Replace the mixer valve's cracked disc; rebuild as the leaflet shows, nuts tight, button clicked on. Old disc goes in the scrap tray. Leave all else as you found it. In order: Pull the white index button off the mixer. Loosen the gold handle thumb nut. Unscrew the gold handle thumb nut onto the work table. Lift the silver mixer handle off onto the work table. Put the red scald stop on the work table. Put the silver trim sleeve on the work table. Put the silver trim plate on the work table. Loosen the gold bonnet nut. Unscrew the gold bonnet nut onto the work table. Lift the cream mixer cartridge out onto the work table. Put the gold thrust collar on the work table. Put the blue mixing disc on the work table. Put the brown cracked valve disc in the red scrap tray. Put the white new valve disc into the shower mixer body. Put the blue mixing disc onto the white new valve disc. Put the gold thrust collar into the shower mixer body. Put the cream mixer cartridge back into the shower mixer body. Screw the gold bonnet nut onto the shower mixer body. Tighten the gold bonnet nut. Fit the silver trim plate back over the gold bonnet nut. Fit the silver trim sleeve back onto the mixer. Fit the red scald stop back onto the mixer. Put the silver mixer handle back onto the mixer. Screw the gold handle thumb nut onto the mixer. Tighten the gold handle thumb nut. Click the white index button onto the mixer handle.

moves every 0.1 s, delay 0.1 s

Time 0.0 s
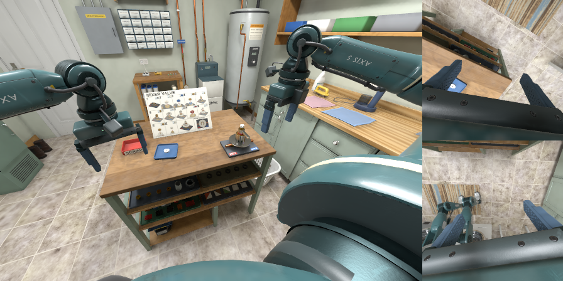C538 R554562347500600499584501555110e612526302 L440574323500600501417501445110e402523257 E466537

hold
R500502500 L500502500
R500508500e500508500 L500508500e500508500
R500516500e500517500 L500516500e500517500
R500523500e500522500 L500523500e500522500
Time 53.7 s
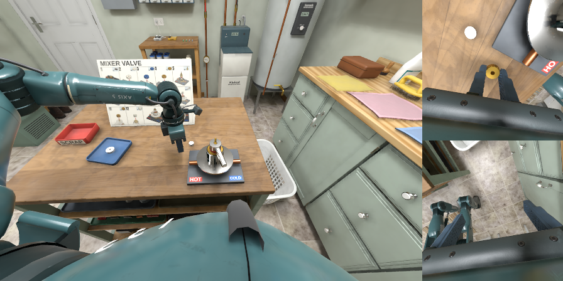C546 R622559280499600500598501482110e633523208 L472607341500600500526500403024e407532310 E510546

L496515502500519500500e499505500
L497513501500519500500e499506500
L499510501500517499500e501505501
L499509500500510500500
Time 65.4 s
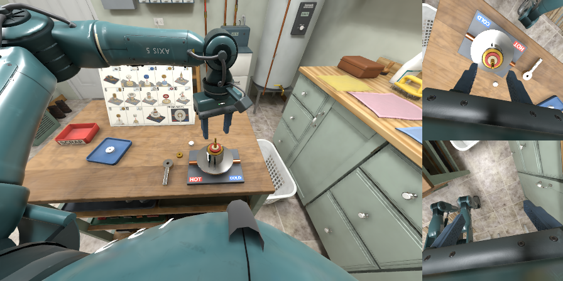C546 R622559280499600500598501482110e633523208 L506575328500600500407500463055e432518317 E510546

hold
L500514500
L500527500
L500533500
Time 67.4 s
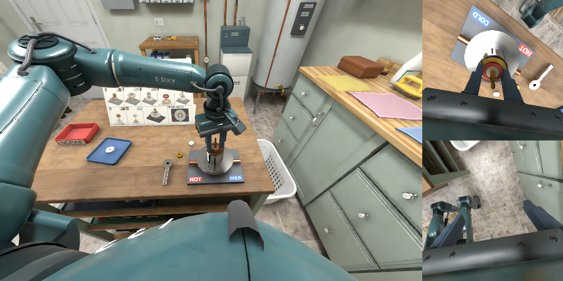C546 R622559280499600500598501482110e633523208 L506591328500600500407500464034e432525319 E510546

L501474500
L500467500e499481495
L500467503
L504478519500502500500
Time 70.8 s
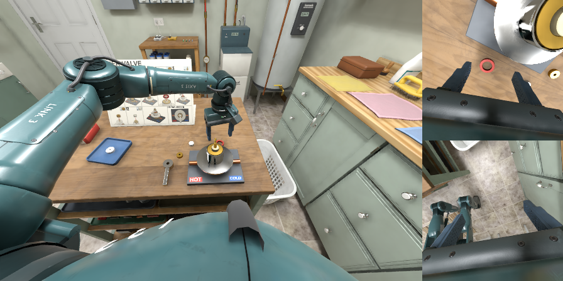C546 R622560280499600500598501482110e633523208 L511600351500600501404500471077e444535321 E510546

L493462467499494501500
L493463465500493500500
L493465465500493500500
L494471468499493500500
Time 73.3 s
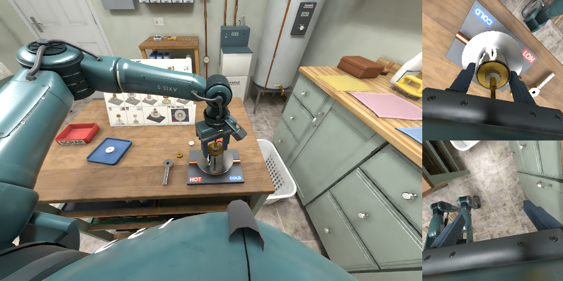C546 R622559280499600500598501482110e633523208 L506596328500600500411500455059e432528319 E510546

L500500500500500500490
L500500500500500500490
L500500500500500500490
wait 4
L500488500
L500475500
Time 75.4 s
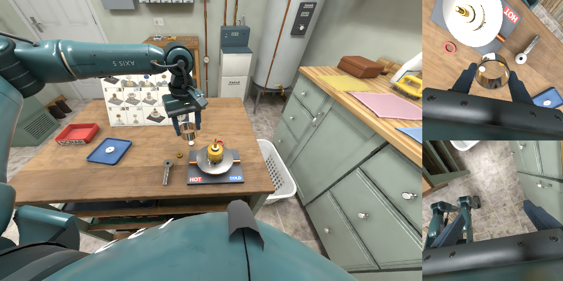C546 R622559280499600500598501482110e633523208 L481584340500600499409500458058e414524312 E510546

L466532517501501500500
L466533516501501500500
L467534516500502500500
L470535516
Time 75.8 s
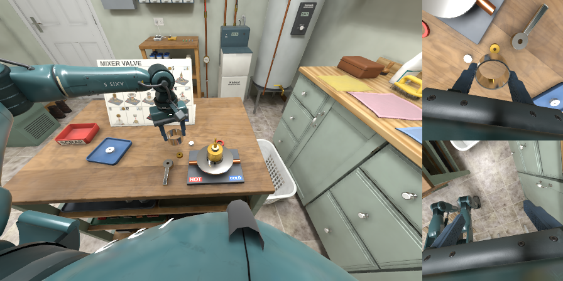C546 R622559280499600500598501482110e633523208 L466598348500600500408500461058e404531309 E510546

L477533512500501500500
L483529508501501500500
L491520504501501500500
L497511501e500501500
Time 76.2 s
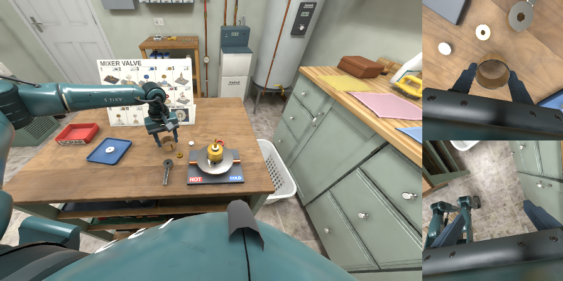C546 R622559280499600500598501482110e633523208 L457612353500600500407500463058e401538307 E510546

L500507500
L501506500
L501505500
hold
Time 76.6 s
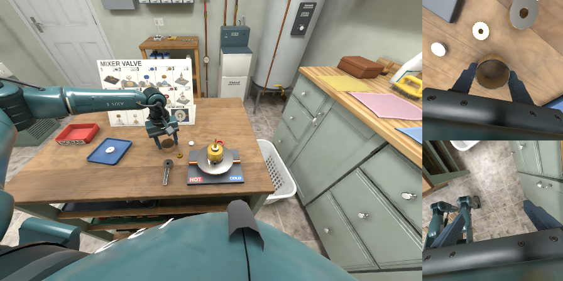C546 R622560280499600500598501482110e633523208 L457615353500600500407500463058e401539307 E510546

L500502500
hold
hold
L500501500
L500500500500500500519
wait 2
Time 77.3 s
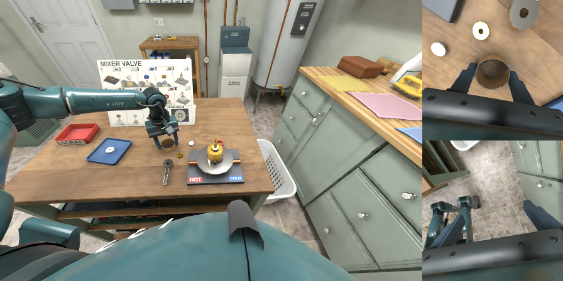C546 R622560280499600500598501482110e633523208 L457615353500600500407500463065e401539307 E510546

hold
hold
hold
L500489500
L502477499499500500500
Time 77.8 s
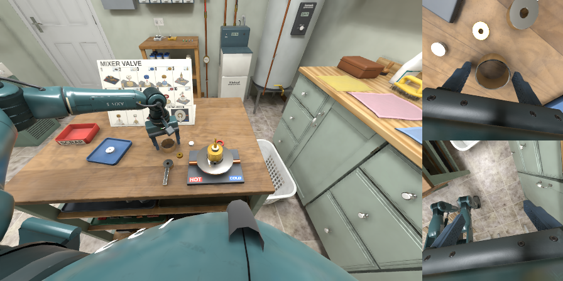C546 R622560280499600500598501482110e633523208 L457615353500600500407500463077e401539307 E510546

L513469494496499498500
L524467487493497497500
L533468483491496497500
L538470480491496496500
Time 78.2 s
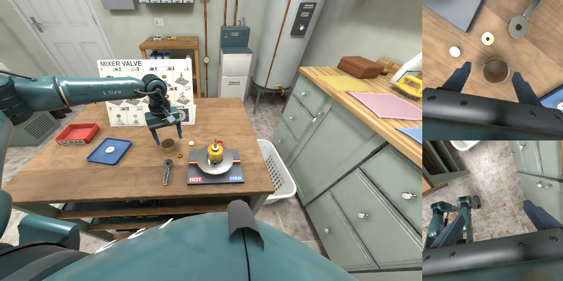C546 R622560280499600500598501482110e633523208 L462603350502600495408500461077e402535308 E510546

L541472479491496496500e519489510
L542473478491497496500e523487511
L543474478491497496500
L543475479491496495500
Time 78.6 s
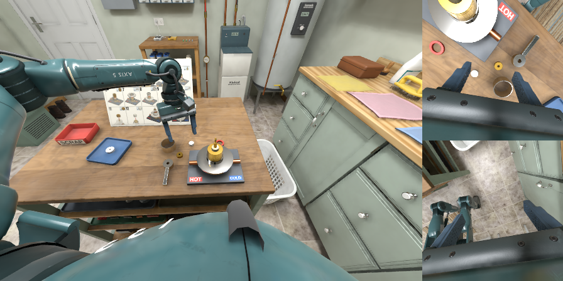C546 R622559280499600500598501482110e633523208 L479590341509598482410500456077e411530312 E510546

L543476478491496495500
L542476478492496495500
L538479481492496495500
L531483485492497495500
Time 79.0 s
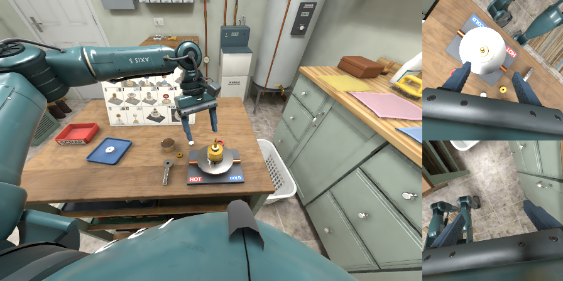C546 R622559280499600500598501482110e633523208 L498579331517594470413500451077e421528316 E510546

L518491491495498497500
hold
hold
hold
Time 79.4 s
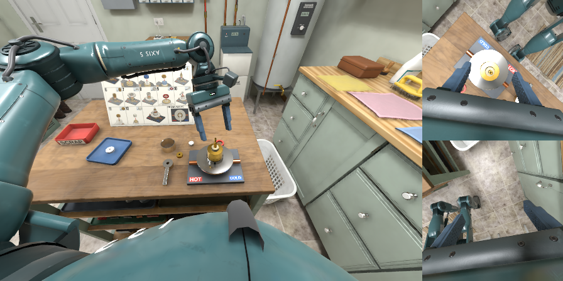C546 R622559280499600500598501482110e633523208 L507575327522591464415499448077e426527318 E510546

L500500500
hold
L500505500
L500515500
L500524500e499508501
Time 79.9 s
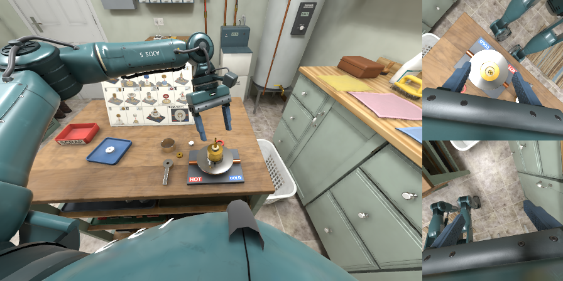C546 R622559280499600500598501482110e633523208 L507576327522591464415500448077e425528318 E510546

L499529500e499509501
L499532500
L500532500
L500531500
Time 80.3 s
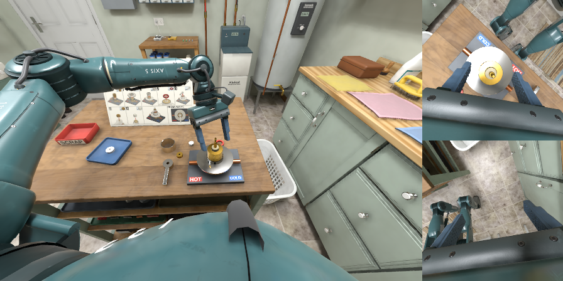C546 R622559280499600500598501482110e633523208 L506588327522591464415500448077e425532318 E510546

L500530500
L499524500
L500514501
L500505501
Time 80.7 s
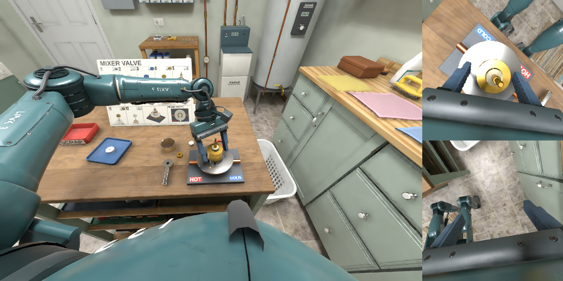C546 R622559280499600500598501482110e633523208 L506600327522591464415500448077e426539319 E510546

L500501500
hold
L500500500500500500460
L500500500500500500460
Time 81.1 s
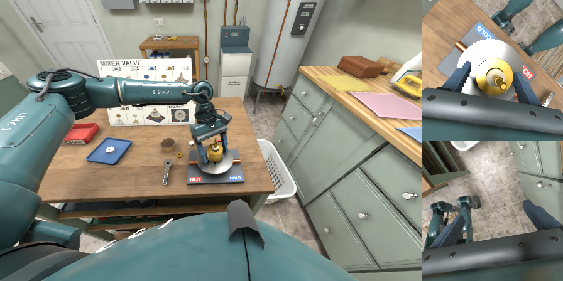C546 R622559280499600500598501482110e633523208 L506601327522591464415500448077e426540319 E510546

L500500500500500500460
L500500500500500500460
L500500500500500500490
L500500500500500500490
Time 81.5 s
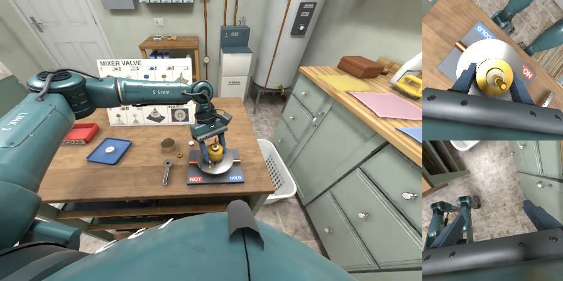C546 R622559280499600500598501482110e633523208 L506601327522591464415500448058e426540319 E510546

L500500500500500500490
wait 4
L500490500
L500479500
L500470500
L500466500e500483499
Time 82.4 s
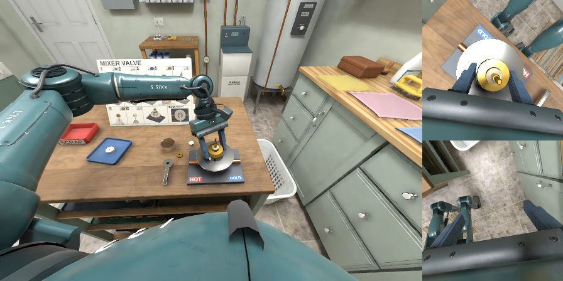C546 R622559280499600500598501482110e633523208 L506596327522591464415500448058e425538319 E510546

L500465501e499481498
L501465501e500483498
L500465500e501484498
L497467499e498485497
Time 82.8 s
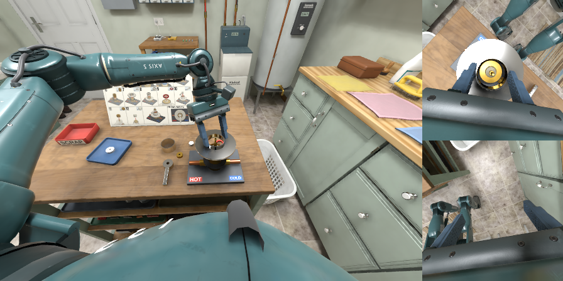C546 R622559280499600500598501482110e633523208 L506581327522591464415500448058e425530318 E510546

L483473499e485489493
L466481498e471495489
L454494498e460502484
L450507497e458506481
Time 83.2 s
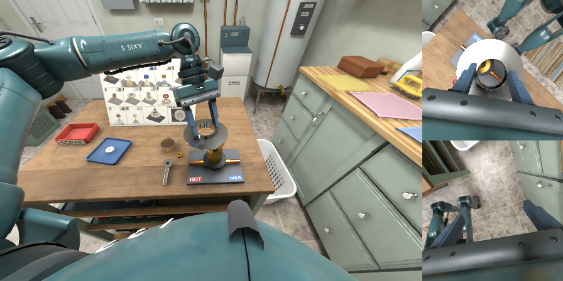C546 R622559280499600500598501482110e633523208 L496570326522591464415500448058e419526315 E510546

L450516497e459510479
L451518497e463510478
L451521497
L452523497500501500500
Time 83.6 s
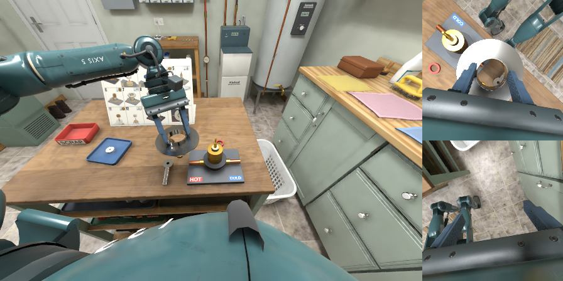C546 R622559280499600500598501482110e633523208 L475577325522591464415500448058e401529306 E510546

L454525497
L455527497
L456529497
L458531498
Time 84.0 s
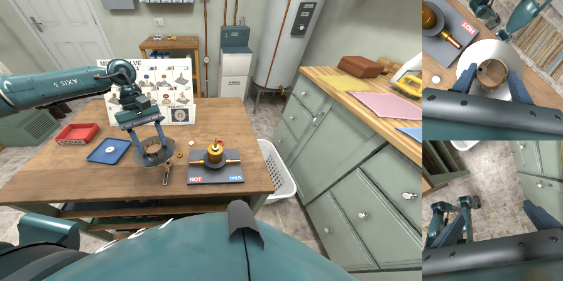C546 R622559280499600500598501482110e633523208 L454589324522591464414500448058e388536295 E510546

L461535498
L466538498
L475538498e493506490
L484535499500500500500e497505495
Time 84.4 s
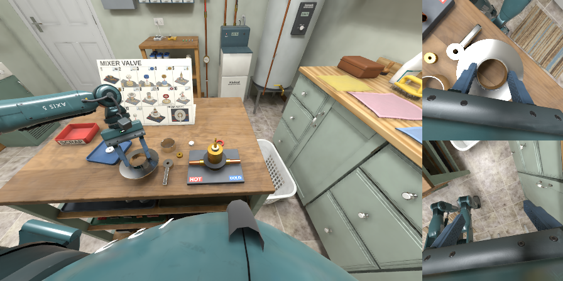C546 R622559280499600500598501482110e633523208 L438605323522591464414500449058e381541286 E510546

L492525500e500504500
L497514500
L500507500
L501506500
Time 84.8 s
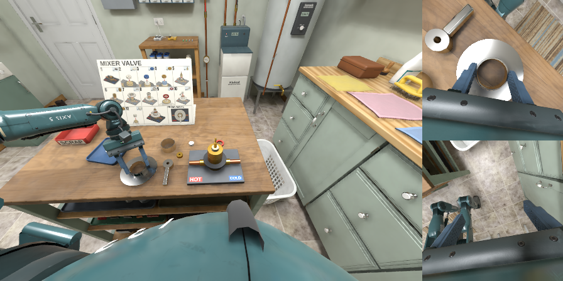C546 R622559280499600500598501482110e633523208 L435614323522591464414500449058e380543285 E510546

L501504500
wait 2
L500501500
L500500501500499499519
hold
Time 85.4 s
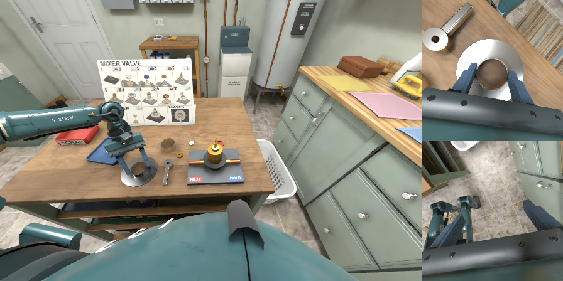C546 R622559280499600500598501482110e633523208 L435616323521591463414499449058e381543286 E510546

L500500500500500500500
hold
hold
hold
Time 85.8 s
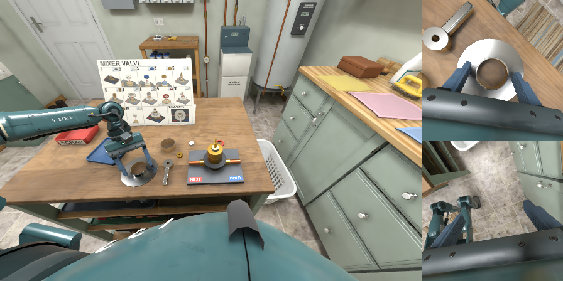C546 R622559280499600500598501482110e633523208 L435616323522591463414500448077e381543286 E510546

L500492500
L502483500501500500492
L511473501503500501500
L521465502505500503500
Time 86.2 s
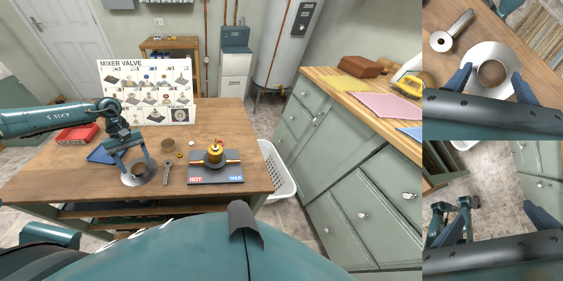C546 R622559280499600500598501482110e633523208 L436611323522591465415500448069e380542285 E510546

L531462503506500504500
L538464503506500504500
L542467503506500504500e517485523
L543469503505500504500e523483527
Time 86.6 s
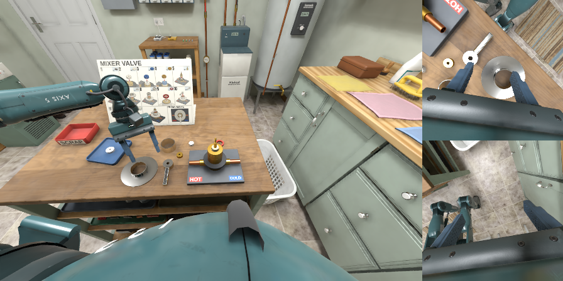C546 R622559280499600500598501482110e633523208 L450595325516595473415500448069e383538289 E510546

L545472503505500504500e528483529
L547474503506500503500e531483528
L548476503507500503500e534483527
L549479504506500503500e540482527
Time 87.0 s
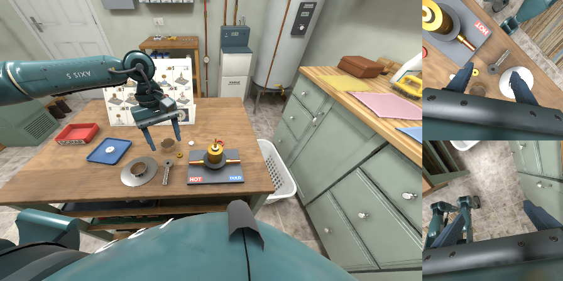C546 R622559280499600500598501482110e633523208 L470582326511598482415500448069e395531301 E510546

L550483504506500503500e544482525
L551486503506500503500e547483522
L550491503506500504500
L546496503506500504500
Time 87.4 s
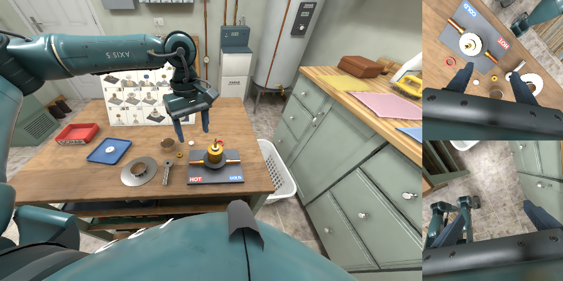C546 R622559280499600500598501482110e633523208 L492575327505599491415500448069e414523312 E510546

L534501503507500503500
L521502503507500503500
L510501501
hold
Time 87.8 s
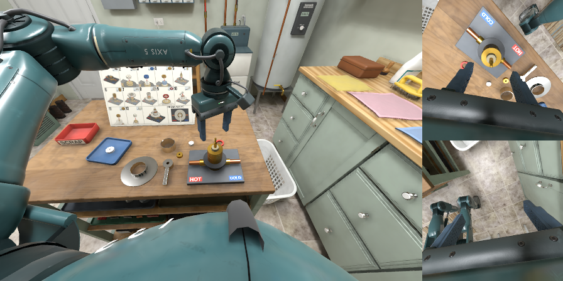C546 R622559280499600500598501482110e633523208 L506575328500600500415499448069e431519317 E510546

hold
hold
hold
L500512500
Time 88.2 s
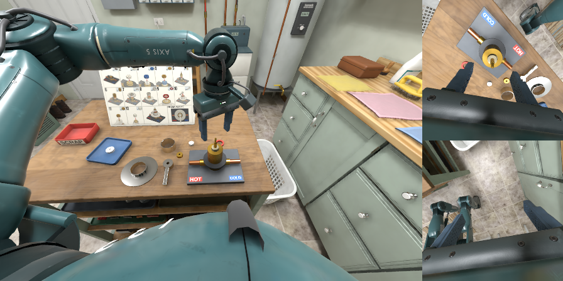C546 R622559280499600500598501482110e633523208 L506575328500600500415500448069e432519317 E510546

L500524500
L500531500
L500533500
L500533500e501513503
